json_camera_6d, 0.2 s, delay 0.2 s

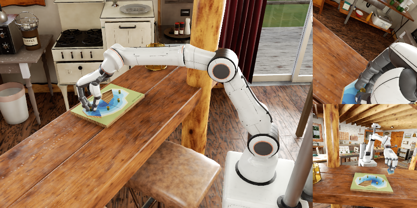R -292 12 1382, -2 85 52, -91 -22 34, 3, tips 21 53 177, 34 77 178, 9 78 178, -14 61 80, -31 59 73. Base. Camera 895, 0 -83 -55
{"arm": {"position": [-0.292, 0.012, 1.382], "rotation": [-0.403, 0.473, -0.783, -0.915, -0.225, 0.335], "gripper": 0.003, "thumb": [0.021, 0.053, 0.177], "index": [0.034, 0.077, 0.178], "middle": [0.009, 0.078, 0.178], "ring": [-0.014, 0.061, 0.080], "little": [-0.031, 0.059, 0.073]}, "base": [0.000, 0.000, 0.000]}

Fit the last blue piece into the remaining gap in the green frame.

{"arm": {"position": [-0.279, -0.041, 1.477], "rotation": [-0.655, 0.390, -0.647, -0.756, -0.353, 0.552], "gripper": 0.000, "thumb": [0.022, 0.066, 0.173], "index": [0.032, 0.071, 0.176], "middle": [0.008, 0.073, 0.175], "ring": [-0.014, 0.062, 0.079], "little": [-0.031, 0.059, 0.073]}, "base": [0.000, 0.000, 0.000]}
